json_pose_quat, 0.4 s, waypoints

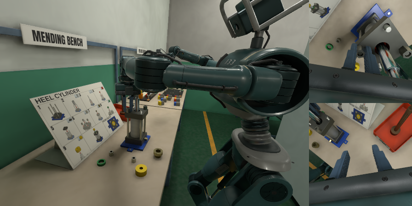R 468 -241 309, 45 45 -77, 71 -71 0, 49. L 524 61 189, 0 1 -100, -85 -53 -1, 17. Base. Camera 255 674 430, 22 -93 -30, -97 -24 5
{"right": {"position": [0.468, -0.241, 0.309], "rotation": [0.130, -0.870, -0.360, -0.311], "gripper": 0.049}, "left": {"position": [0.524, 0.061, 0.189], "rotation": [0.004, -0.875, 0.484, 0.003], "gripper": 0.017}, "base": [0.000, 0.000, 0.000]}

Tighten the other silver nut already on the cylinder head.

{"left": {"position": [0.525, 0.062, 0.189], "rotation": [0.005, -0.775, 0.633, 0.002], "gripper": 0.000}}
